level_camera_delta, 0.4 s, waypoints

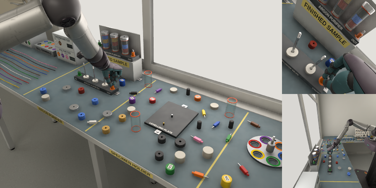R -164 614 1039, 1 100 0, 49 -1 87, 0, tips 16 38 124, 24 50 125, 6 51 122, -10 41 57, -21 41 52. Base. Camera 665, -2 55 84, 100 4 0

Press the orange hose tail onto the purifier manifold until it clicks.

R500494499499500501505t500495500i500504500m500504500r500499501l500500500 B500500500
